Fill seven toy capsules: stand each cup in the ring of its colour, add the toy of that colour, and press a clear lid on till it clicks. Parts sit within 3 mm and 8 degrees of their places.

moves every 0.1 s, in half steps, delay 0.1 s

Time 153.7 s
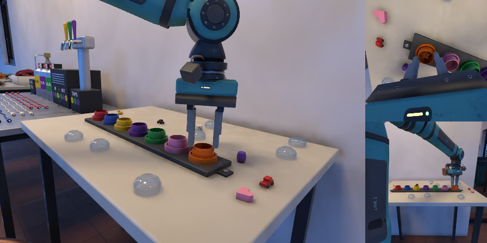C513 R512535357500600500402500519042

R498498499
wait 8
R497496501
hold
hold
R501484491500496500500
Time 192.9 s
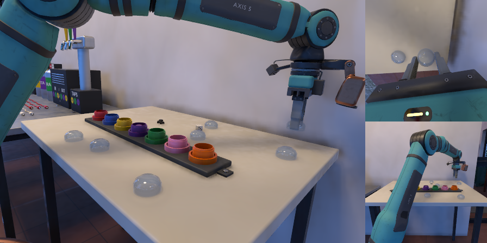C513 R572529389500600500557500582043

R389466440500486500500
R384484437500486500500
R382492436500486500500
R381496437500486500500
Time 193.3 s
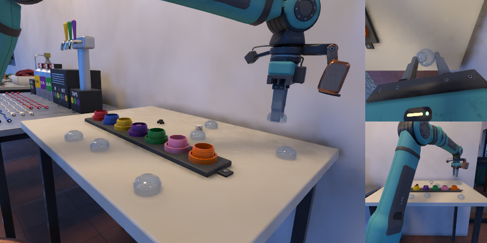C513 R556525380500600501551500586043

R381496437498486499500
R382498436498488499500
R382498436500488500500
R381498437499488502500
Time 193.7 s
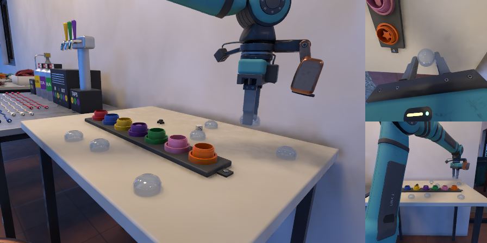C513 R534525368501600500543499590043

R384498439499486502500
R395502444499488502500
R413510454500490500500
R442518468500494500500
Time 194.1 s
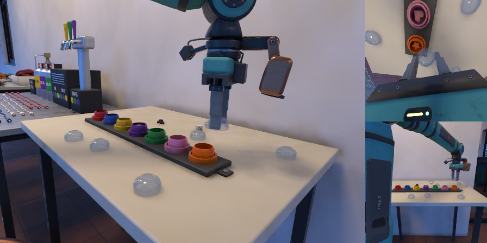C513 R517526359500600500537500593043

R470520484
R487514494
hold
hold
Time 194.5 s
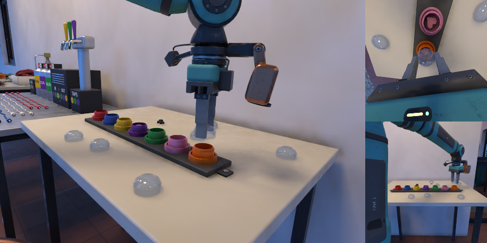C513 R513529357500600500536500593043

hold
hold
R498498499500500500497
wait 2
R498496499500500500506
hold
R498502499
R498514499
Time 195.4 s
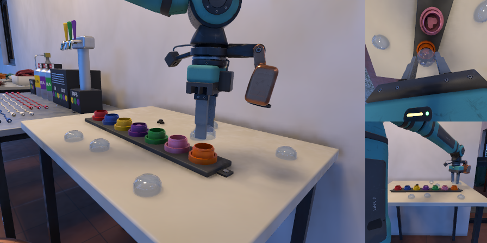C513 R513529357500600500536500593044

R498524499
R498524499
R497518501
hold
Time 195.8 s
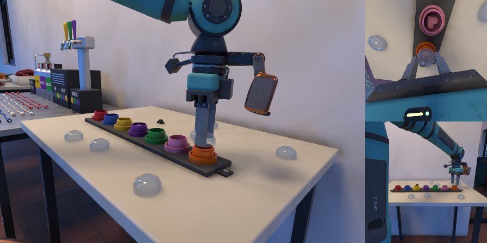C513 R513533357500600500536500593044

R496502499
hold
R498498499500500500510
R498498499500500500509
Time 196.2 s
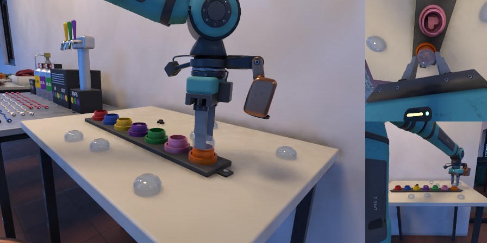C513 R513534357500600500536500593045

hold
hold
R497488501
R497472501
R496464499
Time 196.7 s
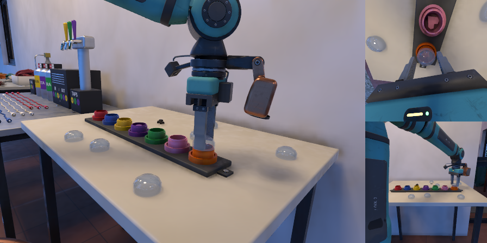C513 R513533357500600500536500593053

R496468499
hold
hold
R498496499
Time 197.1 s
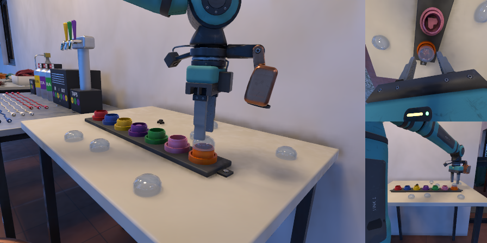C513 R513529357500600500536500593053

R498496499500500500463
hold
hold
hold
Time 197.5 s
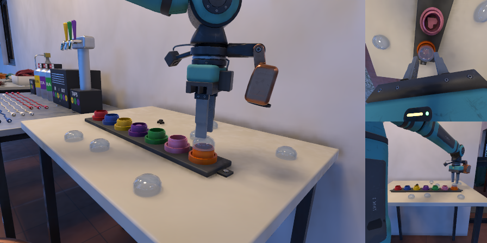C513 R513529357500600500536500593027

hold
R498504499
R498512499
R498520499
R497522501
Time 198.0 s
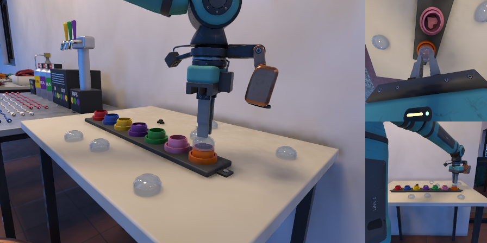C513 R513529357500600500536500593016

R497526501
R497530501
R497530501
hold
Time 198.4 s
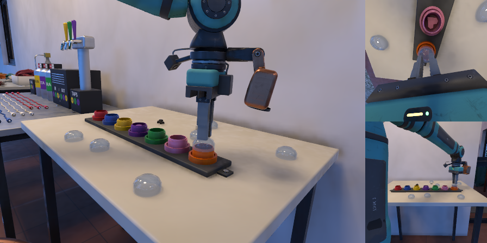C513 R513530357500600500536500593016

hold
R496504499
R497482501
R504470501500498500500
R518462505501496498500
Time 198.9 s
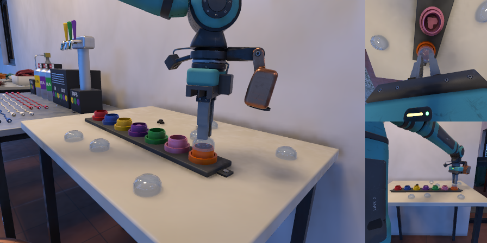C513 R513529357500600500535500594016

R550466514501490498500
R586480526500486500540
R614490535500484500540
R626496538500484500540
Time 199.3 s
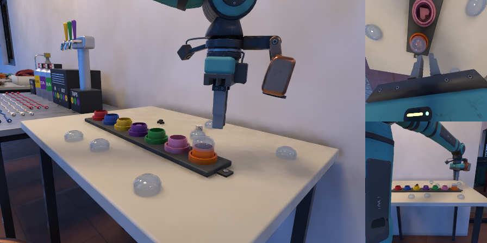C513 R525525361500600500529500596037

R628496539500482500526
R629496538501482498500
R629502538501482498500
R623512536501482498500
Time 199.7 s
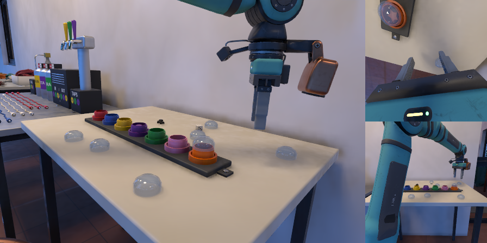C513 R547525367500600500519500598063

R601532532500484500500
R574548523500486500500
R540550512
R518540505
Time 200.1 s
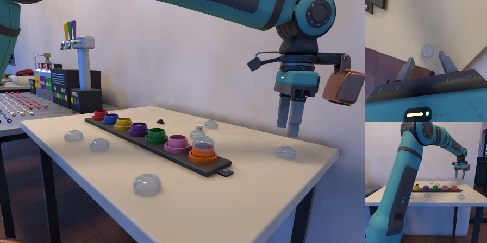C513 R561531371499600500511500599063

R504522501
hold
hold
hold
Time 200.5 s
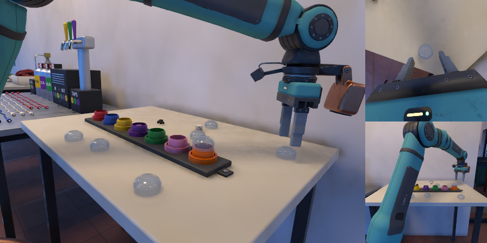C513 R563535372500600500510500599063

hold
R496506499
R494516498
R494532498
R497540498
R497538498
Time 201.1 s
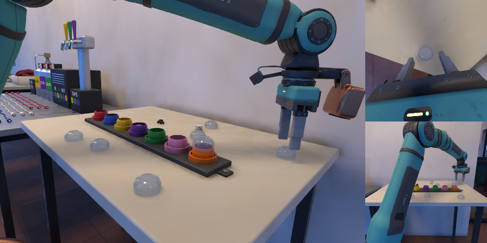C513 R562539372500600500510500599063

R498528499
hold
R497504501500498500478
R497500501
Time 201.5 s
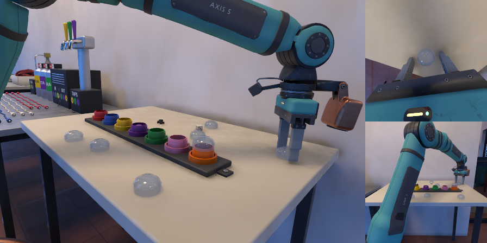C513 R562544372500600500510500599063

hold
hold
R498496499
R497482498501500498497
R494460498
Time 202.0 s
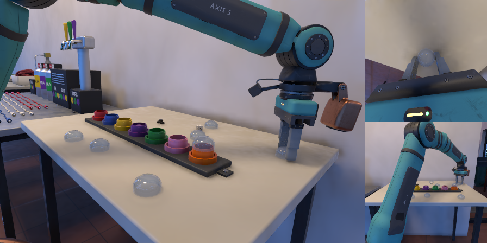C513 R562544372500600500510500600043

R477426499
R453404498
R420406497
R390422496
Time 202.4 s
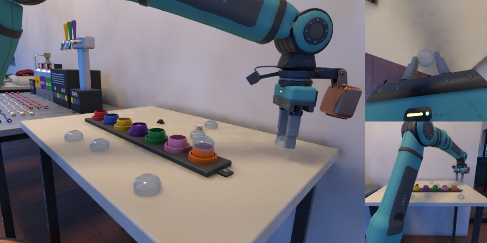C513 R558533371500600500510500600043

R368454496
R358476497
R354490496
R351494497
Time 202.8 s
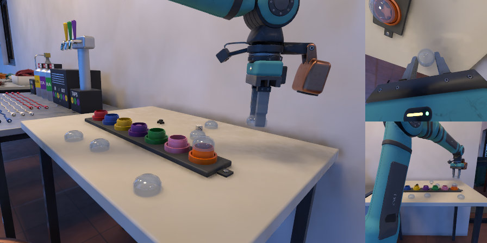C513 R537525371501600500510499600043

R351496497
R354498496
R365502497499500502500
R384508497
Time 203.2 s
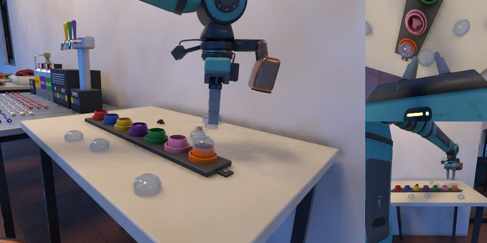C513 R513525370501600500510500600043

R420518497
R455522499
R481518499
hold
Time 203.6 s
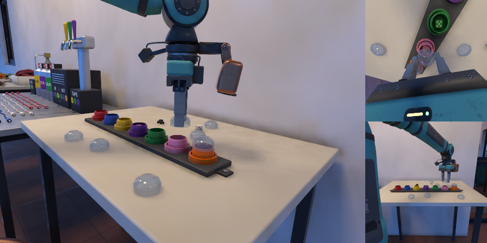C513 R500528370500600500510500600043

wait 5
R498498499500500500506
hold
hold
R497508498
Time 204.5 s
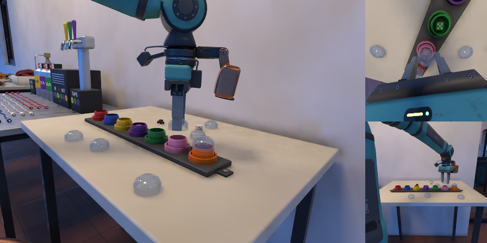C513 R500529370500600500510500600044

R497518498
R496524499
R497522501
R497514501
